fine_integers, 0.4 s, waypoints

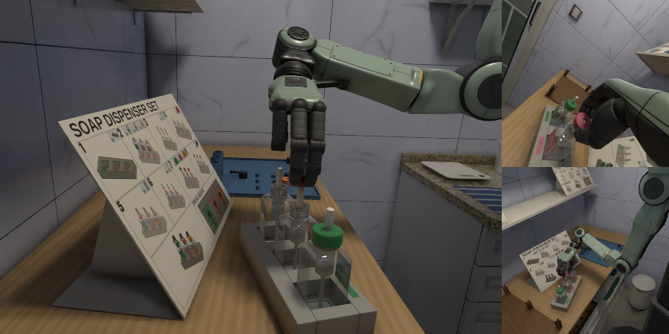R 416 265 184, -9 30 -95, -31 90 32, 32, tips 20 30 148, 31 81 150, 8 82 149, -14 51 68. Base. Camera 295 766 341, 36 -89 -28, -92 -39 4
41618,26470,18434,4965,-30209,-4919,3236,1962,3002,14847,3052,8138,15002,780,8158,14922,-1367,5134,6755,0,0,0

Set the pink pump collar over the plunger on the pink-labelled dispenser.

41598,26552,17384,4989,-30037,-5700,1744,2048,3904,14713,2981,7591,14890,779,7758,14814,-1365,5138,6747,10,-1,3
